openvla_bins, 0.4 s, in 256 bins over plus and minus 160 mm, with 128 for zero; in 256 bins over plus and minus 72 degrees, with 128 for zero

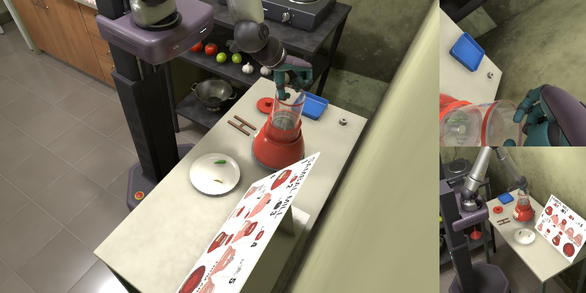R 202 -136 831, 27 83 49, 75 -50 43, 13, tips 17 27 106, 18 67 108, 6 44 74, -10 40 66, -21 39 59. Base. Camera 803, 0 -64 -77

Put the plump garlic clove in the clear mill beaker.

77 147 108 128 122 121 39 128 128 128 128 128 128 128 128 128 128 128 128 128 128 128 128 128 128
